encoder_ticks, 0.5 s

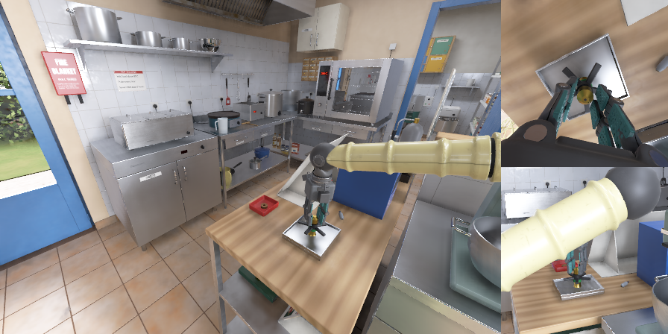R joints 121 33 61 102 -67 -75 -136, 740 -96 91, 1 0 -100, 26 -96 0, 34. Torso joints 529. Base. Camera 141 17 551, 89 18 -42, 19 -98 0
3420,2424,2742,3206,1285,1194,498,34,529,0,0,2048

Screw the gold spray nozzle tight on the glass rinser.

3430,2418,2727,3205,1294,1203,608,14,529,0,0,2048
